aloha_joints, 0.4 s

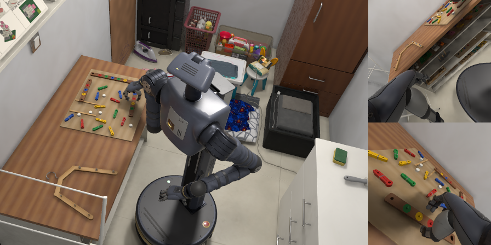R joints -2 -1 123 111 40 -100 -69, -24 -547 40, 0 -1 -100, 74 -68 1, 42, tips 15 17 124, 24 75 125, 6 75 125, -10 40 66, -21 39 59. L joints -45 10 -2 140 35 -71 -55, 199 137 35, 0 0 -100, -50 86 0, 96, tips 15 12 123, 21 -106 124, 4 -106 125, -13 -107 122, -28 -104 102. Torso joints 732. Base. Camera 870 747 1622, -49 -46 -74, -77 63 11
[-0.792, 0.176, -0.036, 2.439, 0.615, -1.238, -0.958, 1.00, 0.015, 0.012, 0.123, 0.021, -0.106, 0.124, 0.004, -0.106, 0.125, -0.013, -0.107, 0.122, -0.028, -0.104, 0.102, -0.031, -0.018, 2.150, 1.934, 0.690, -1.753, -1.213, 0.44, 0.015, 0.017, 0.124, 0.024, 0.075, 0.125, 0.006, 0.075, 0.125, -0.010, 0.040, 0.066, -0.021, 0.039, 0.059, 0.732, 0.000, 0.000, 0.000]

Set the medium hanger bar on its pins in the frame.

[-0.792, 0.176, -0.036, 2.438, 0.615, -1.239, -0.958, 1.00, 0.015, 0.012, 0.123, 0.021, -0.106, 0.124, 0.004, -0.106, 0.125, -0.013, -0.107, 0.122, -0.028, -0.104, 0.102, -0.036, -0.019, 2.150, 1.895, 0.687, -1.725, -1.224, 0.33, 0.015, 0.023, 0.124, 0.024, 0.070, 0.125, 0.006, 0.070, 0.125, -0.010, 0.040, 0.067, -0.021, 0.039, 0.060, 0.732, 0.000, 0.000, 0.000]
